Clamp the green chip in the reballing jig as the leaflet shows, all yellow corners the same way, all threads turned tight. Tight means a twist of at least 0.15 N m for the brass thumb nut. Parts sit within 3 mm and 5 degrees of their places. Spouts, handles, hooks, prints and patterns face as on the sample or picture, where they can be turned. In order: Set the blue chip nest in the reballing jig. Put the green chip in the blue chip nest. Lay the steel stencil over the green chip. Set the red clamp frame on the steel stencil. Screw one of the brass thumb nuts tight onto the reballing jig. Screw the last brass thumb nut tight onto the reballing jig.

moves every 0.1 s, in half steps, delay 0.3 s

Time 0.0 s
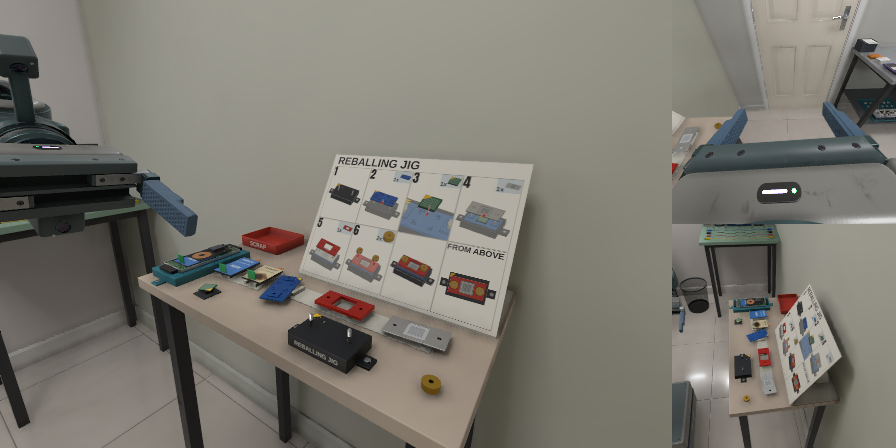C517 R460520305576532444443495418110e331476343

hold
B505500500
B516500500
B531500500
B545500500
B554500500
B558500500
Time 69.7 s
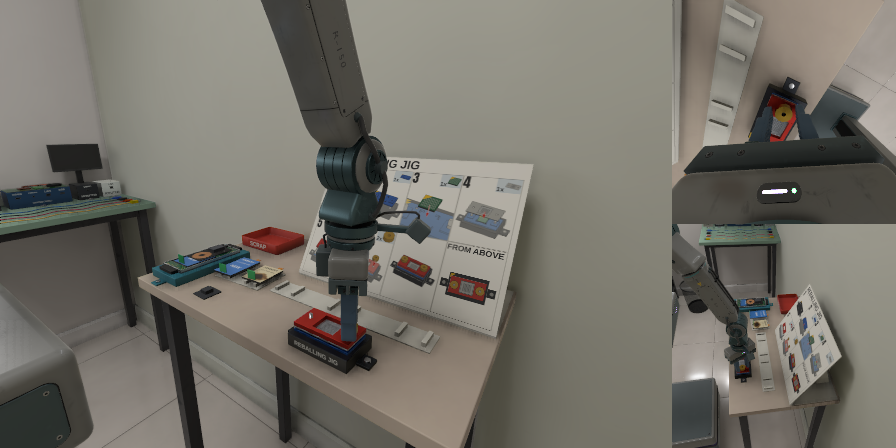C517 R505570352501600500499500400032e471436321

hold
R498500501500500500484
hold
R500500500
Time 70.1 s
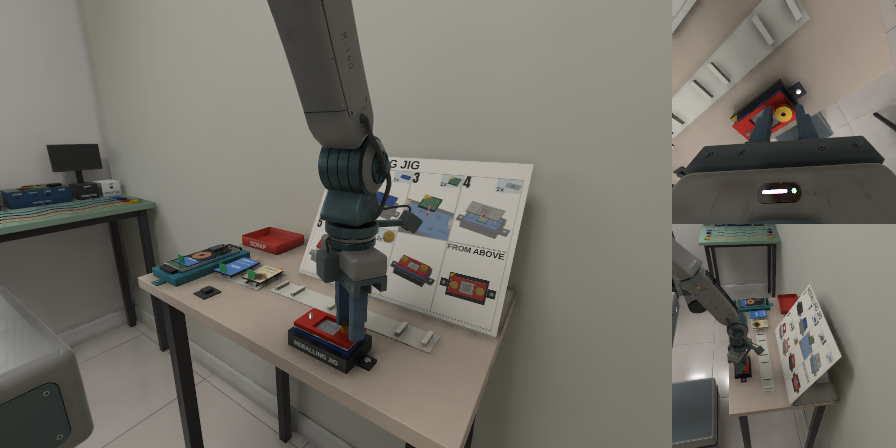C517 R505570352500600500538500408032e474437315

hold
R500500500500502500492
hold
hold
R500500500500546500500
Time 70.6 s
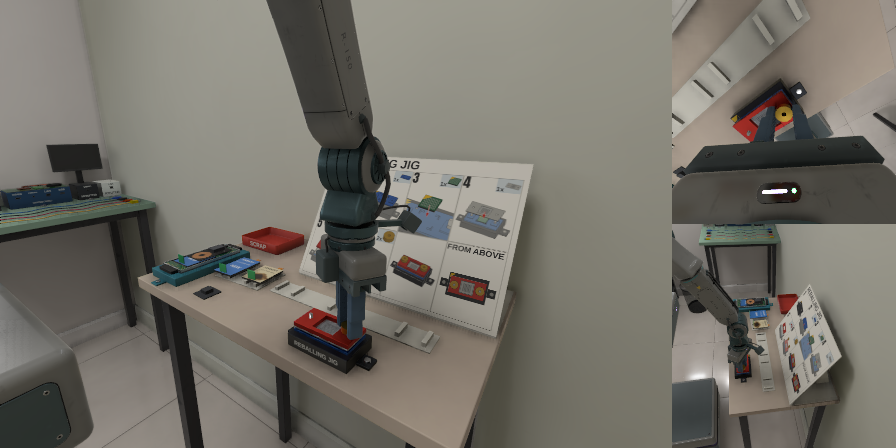C517 R505570352500600500538500408023e474437315

R500500500500592500500
R500500500500612500500e479490545
R500500500500614500500
R500500500499612498500
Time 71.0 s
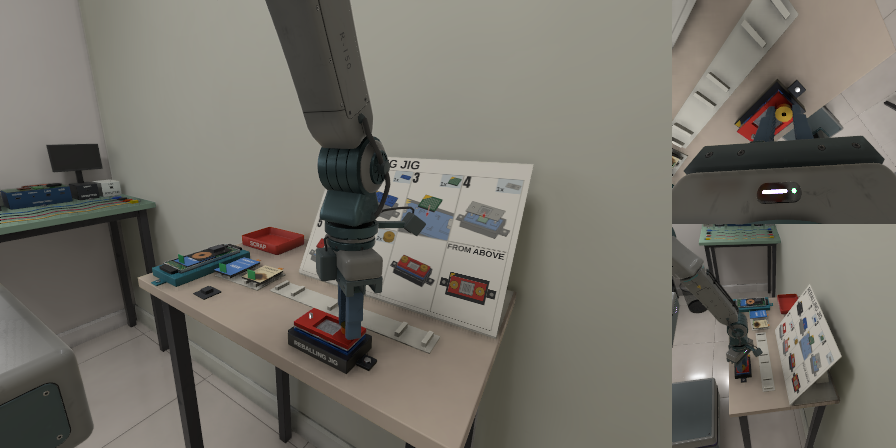C517 R505570352500600500516500401023e473437317

R500500500499612498500
R500500500500612500500
R499500498500612500500
R499500498498612501500
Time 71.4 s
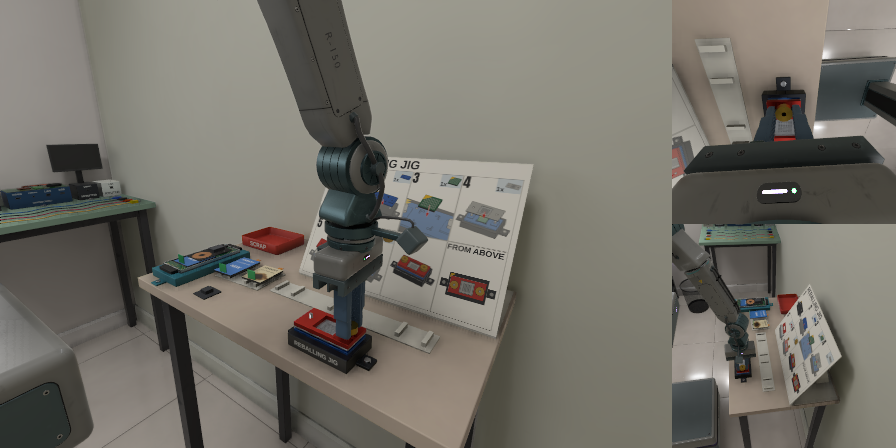C517 R505570352500600500437500422023e469435325

R499500498498614501500
R499500498500612500500
R499500498500612500500
R499500498498612501500
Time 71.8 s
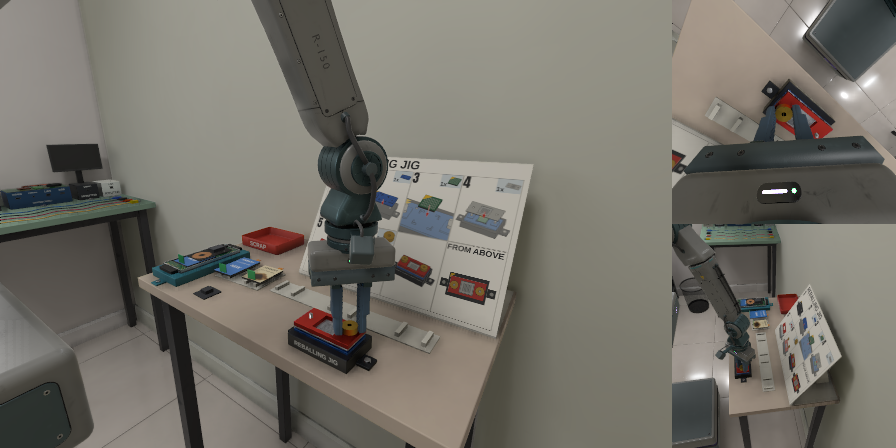C517 R505570352500600500400500494023e465435333

R499500498498612501500
R499500498500612500500e477510547
R499500498500614500500
R499500498498614501500
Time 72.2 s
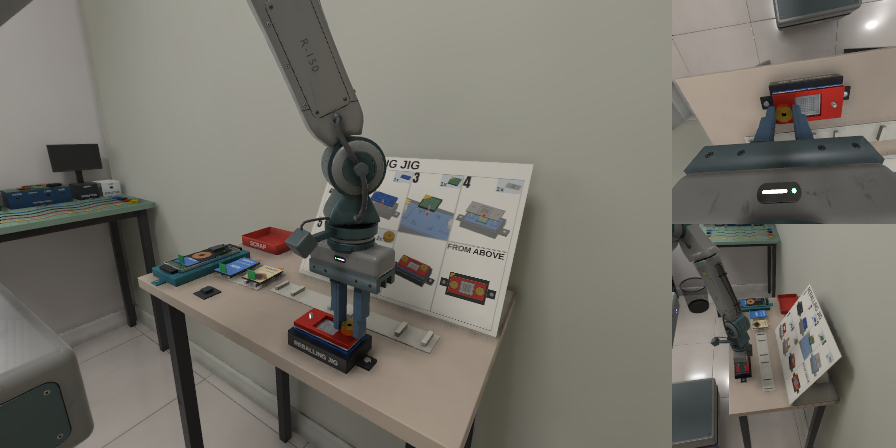C517 R505570352500600500429500570023e461436340

R499500498498612501500
R499500498497612499500
R499500498497612499500
R499500498499612498500
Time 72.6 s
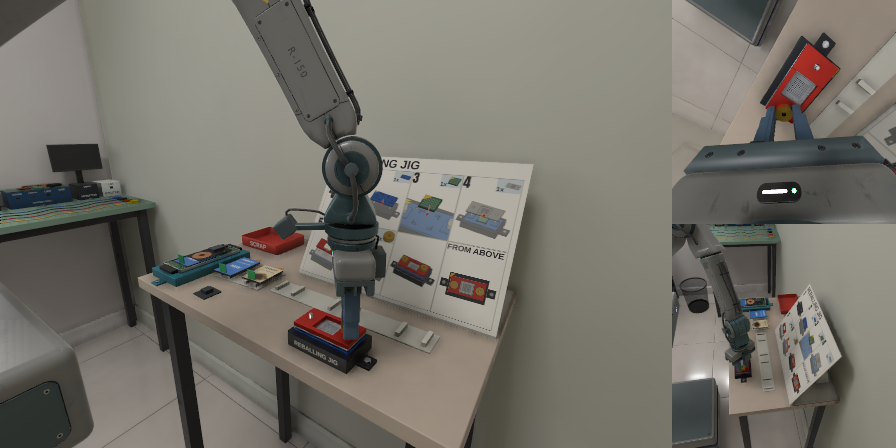C517 R505570352500600501505499600023e457438350

R499500498500612500500
R499500498500614500500
R499500498498614501500
R499500498498612501500
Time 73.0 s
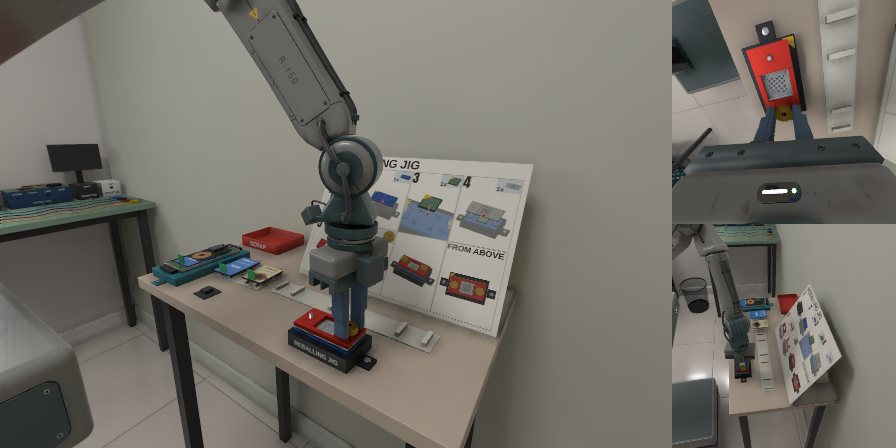C517 R505570352500600501577499563023e452442358

R499500498497612499500
R499500498499612498500e477532539
R499500498499612498500
R499500498499614498500
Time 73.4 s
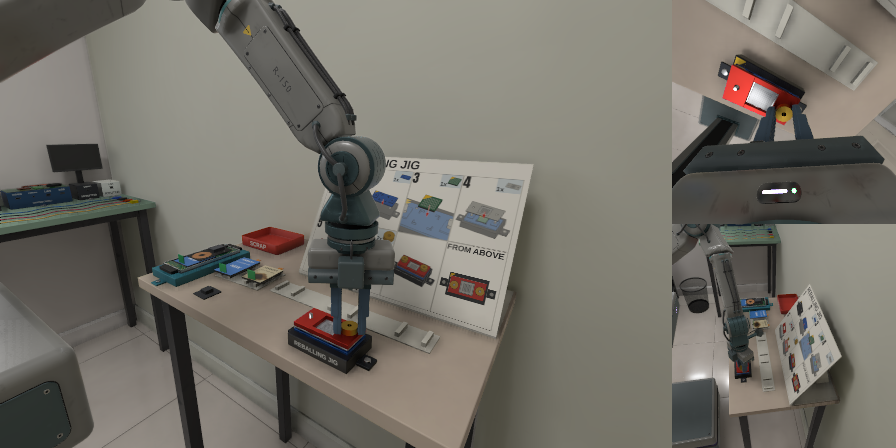C517 R505570352500600501599500485023e448447366

R499500498498606501500
R499500498498566501500
R499500498499524498500
R499500498499504498500
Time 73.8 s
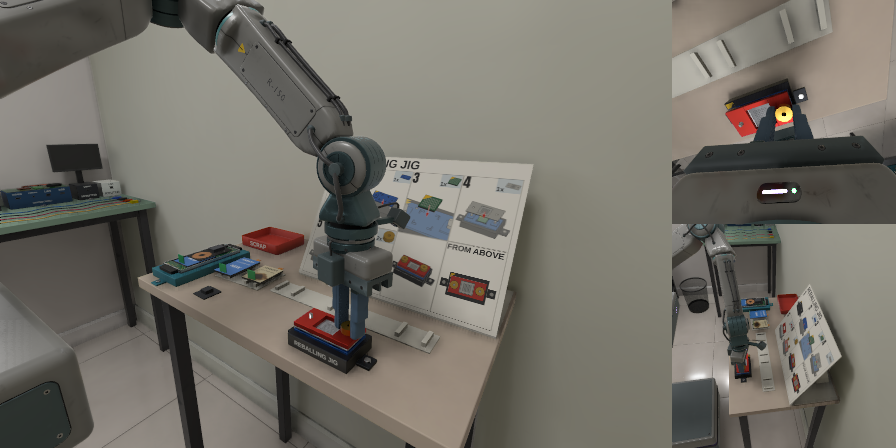C517 R505570352500600501555501417023e443453373

hold
R499500498498500501510
R499500498498500501509
hold
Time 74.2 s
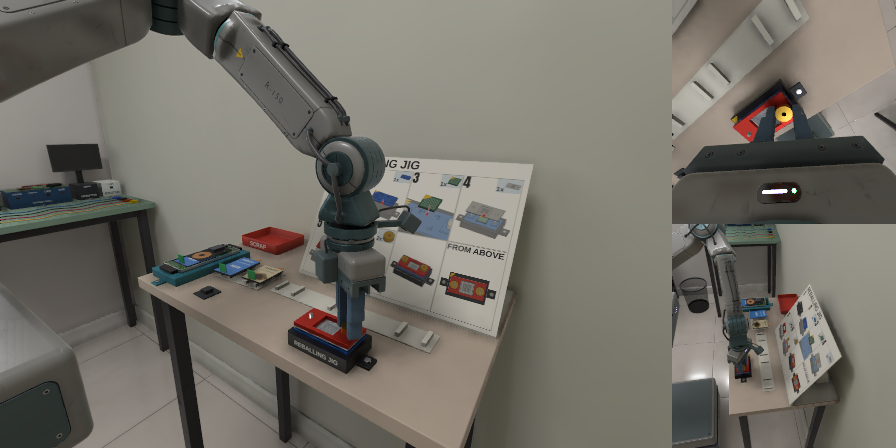C517 R505570352501600501538500407023e442455375

hold
R501500502500492500500
R500500500500452500500
R500500500501412502500e512480479
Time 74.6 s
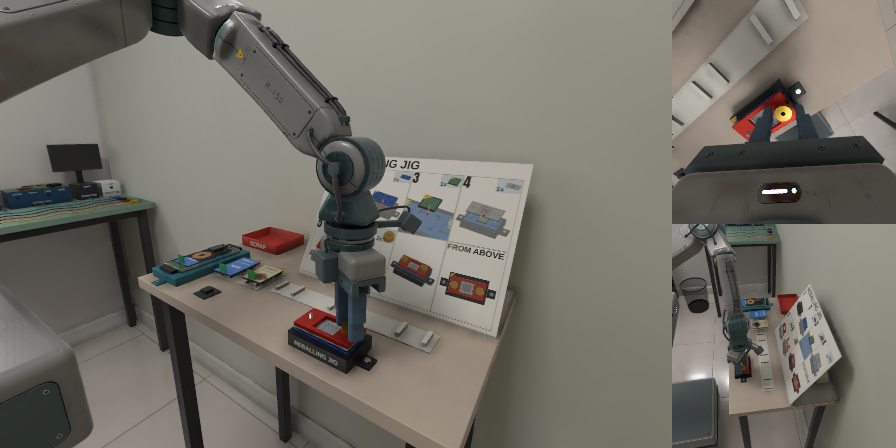C517 R505570352500600500537500407032e442455375

R499500498501392502500
R500500500500386500500
R500500500500386500500
R500500500500388500500e518476469
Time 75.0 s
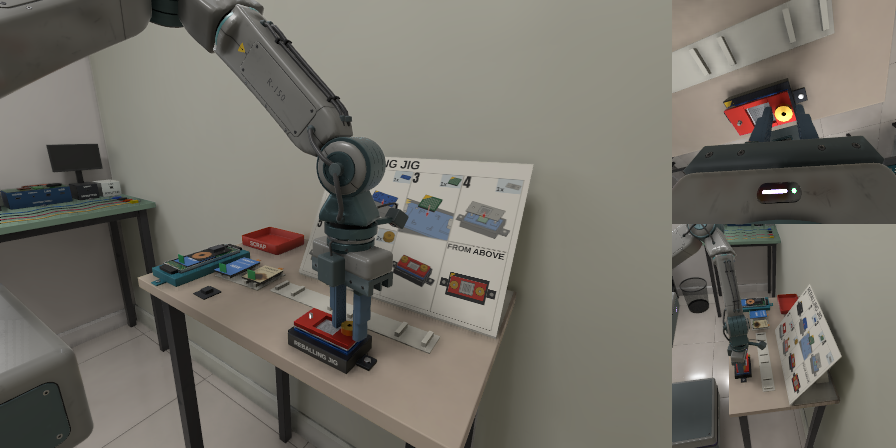C517 R505570352500600500573500432032e443453373

R502498499501388502500
R500498500501386502500
R500500500500386500500
R500500500500388500500
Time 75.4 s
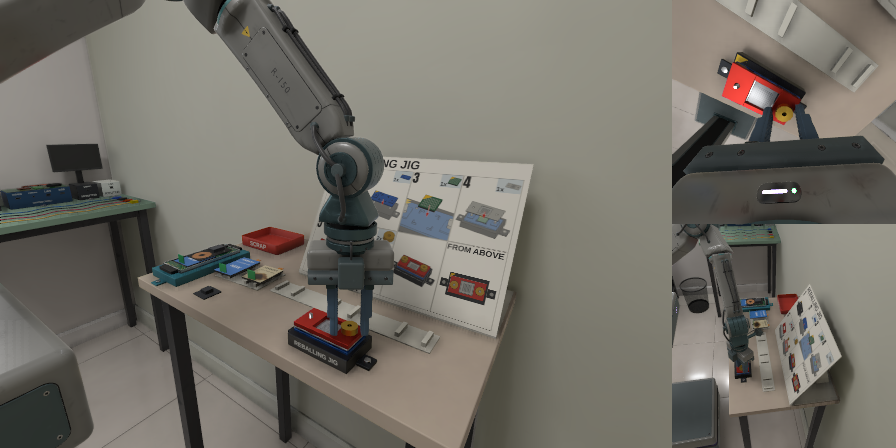C517 R505570352501600500600499509032e447447366

R500500500501388502500
R500500500501388502500
R500500500500388500500
R500500500500386500500e519486467
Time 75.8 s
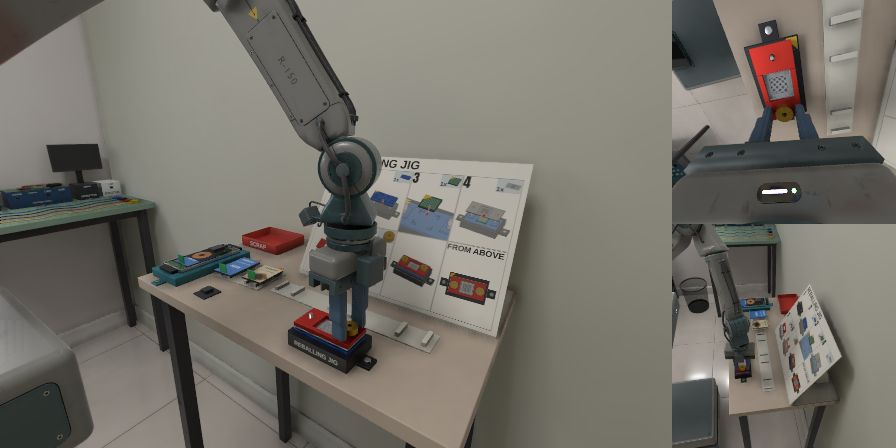C517 R505570352500600500560500580032e452442358

R500498500500386500500
R500500500500388500500
R499500498501388502500
R500500500501388502500
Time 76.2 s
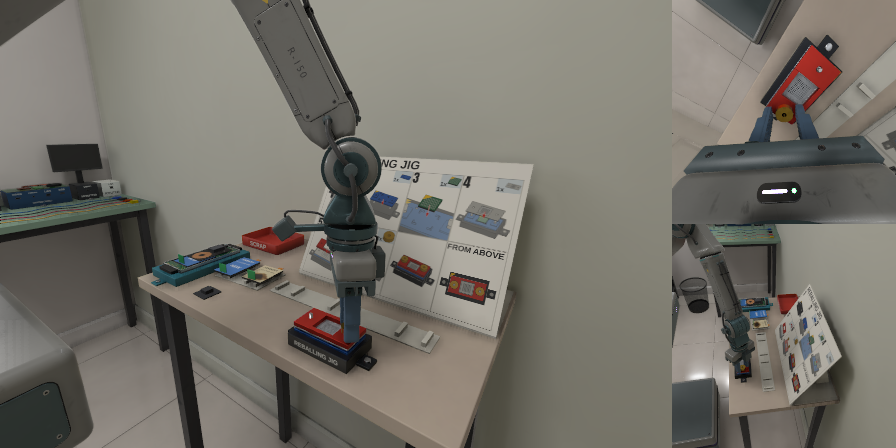C517 R505570352500600500480500598032e457438350

R500500500500388500500
R500500500500388500500
R500498500500388500500
R500498500500388500500
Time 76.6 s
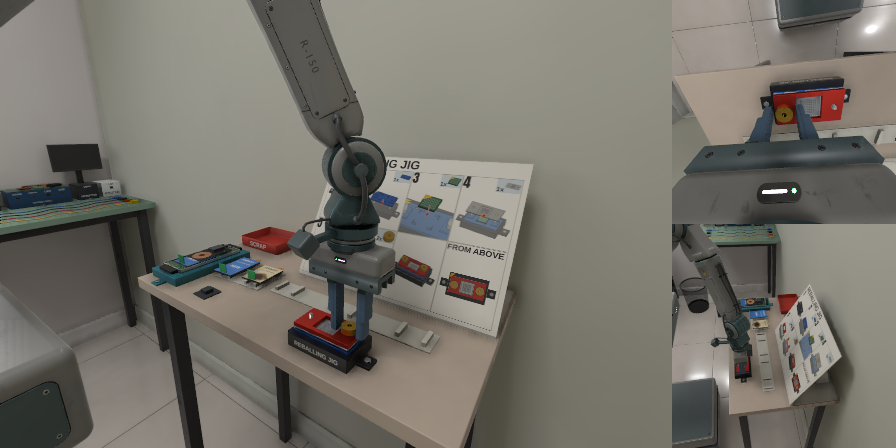C517 R505570352500600500414500551032e461436341

R500500500500388500500e515500468
R500500500500388500500
R500500500501388502500
R499500498501388502500
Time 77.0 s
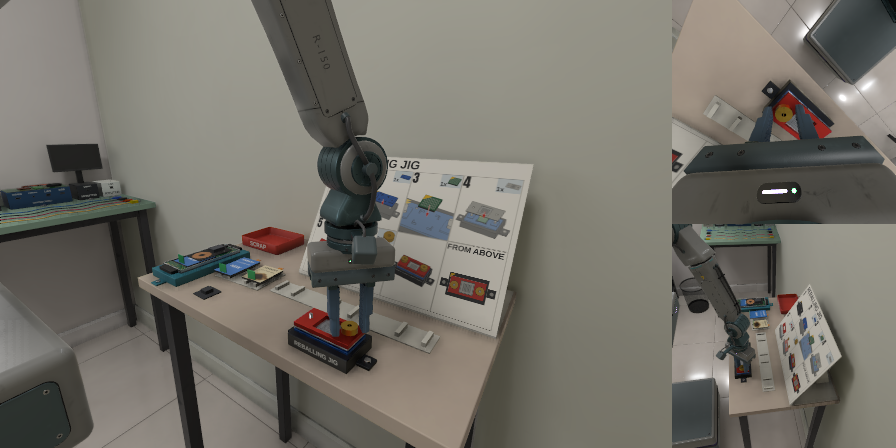C517 R505570352500600500404500470032e465435333

R500500500500388500500
R498500501502386499500
R498500501500388500500e518506463
R501500497500396500500
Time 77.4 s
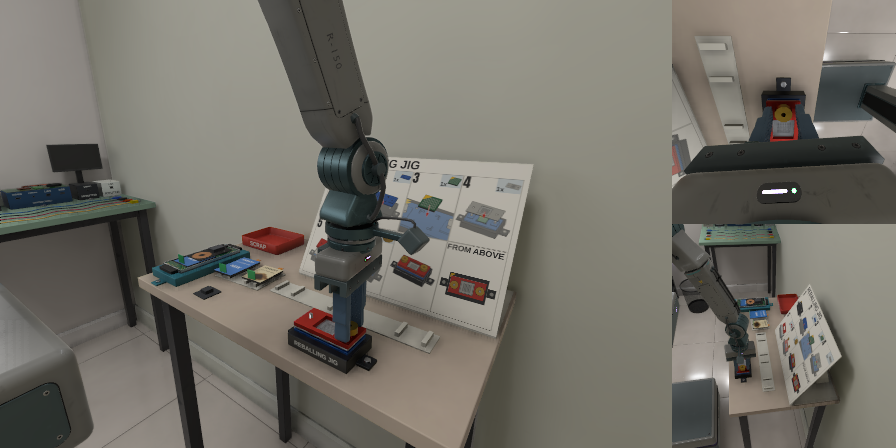C517 R505570352500600500458500409032e469436325

R501500502500434500500
R500500500
hold
R500500500500500500484
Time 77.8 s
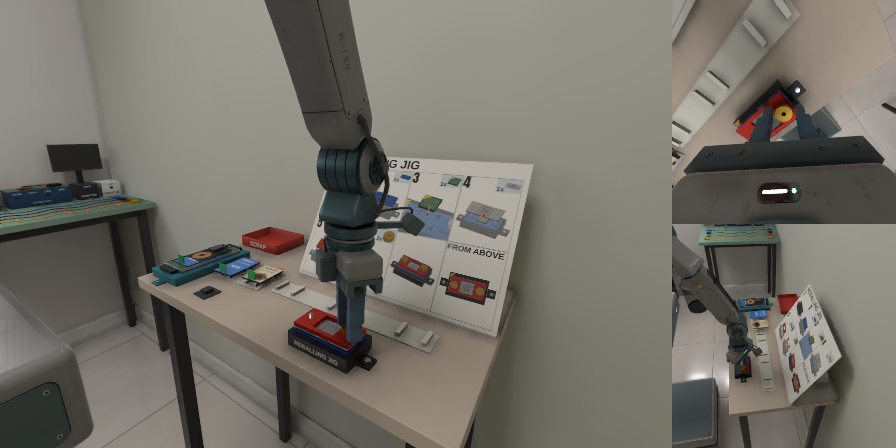C517 R505570352500600500534500406032e473437317

hold
hold
hold
hold
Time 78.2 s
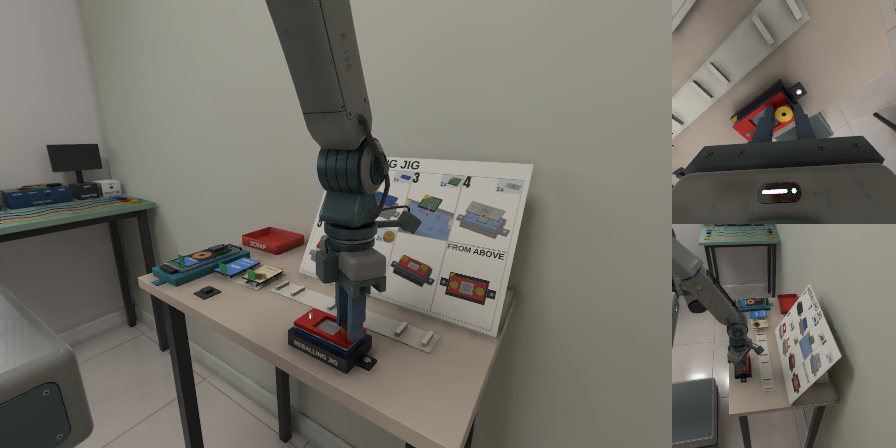C517 R505570352500600500538500408023e474437316

R500500500500500500492
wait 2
R500500500500546500500
R500500500500594500500e482492535
R500500500500612500500
R500500500500612500500
R500500500500612500500
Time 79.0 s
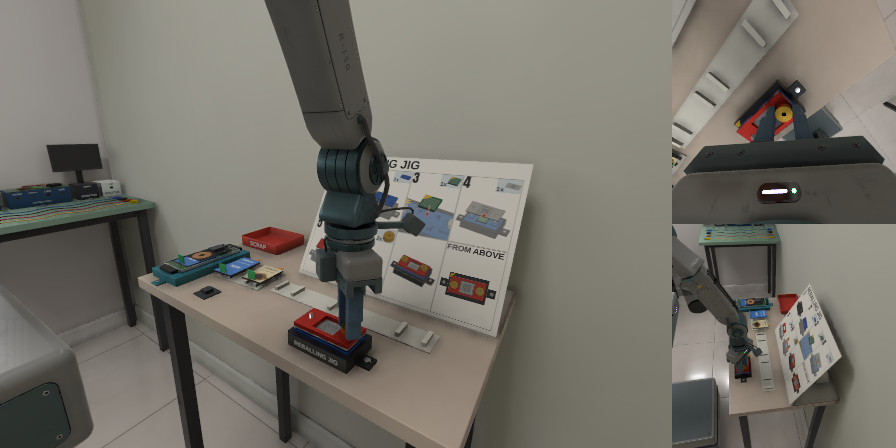C517 R505570352500600500516500401023e473437317

R500500500500612500500
R499500498500610500500
R499500498500610500500
R499500498498612501500e479500547
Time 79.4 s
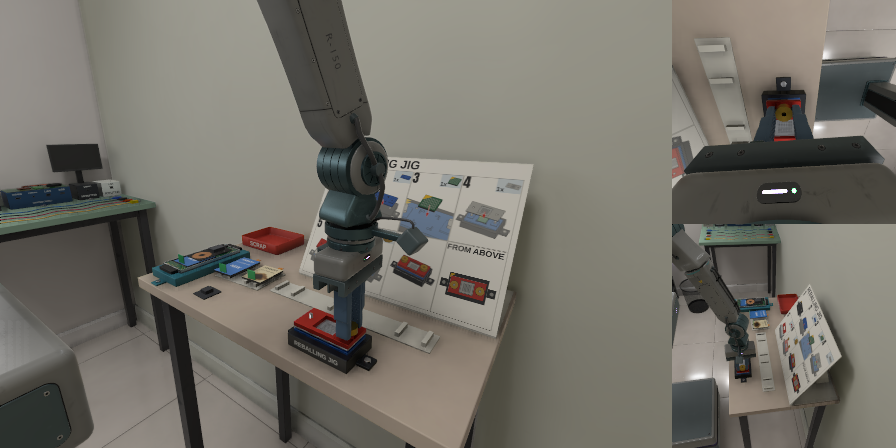C517 R505570352500600500438500422023e469436325

R499500498498612501500
R499500498498612501500
R499500498498612501500
R499500498498612501500
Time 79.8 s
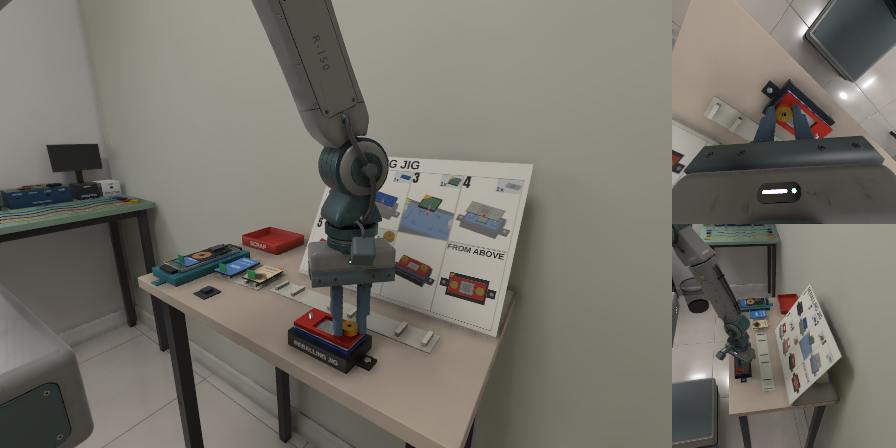C517 R505570352500600501400500493023e465435333

R499500498498610501500
R499500498500610500500
R499500498499612498500
R499500498497612499500
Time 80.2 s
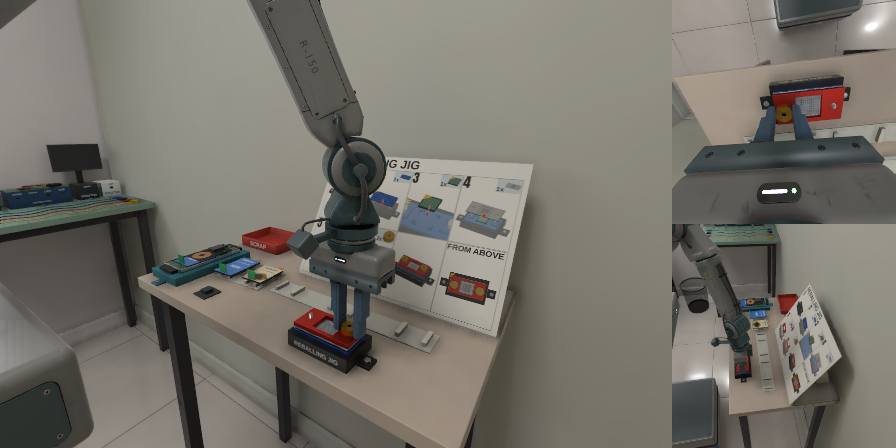C517 R505570352500600500428500569023e461436341

R499500498498612501500
R499500498498612501500e475518548
R499500498500612500500
R499500498499610498500
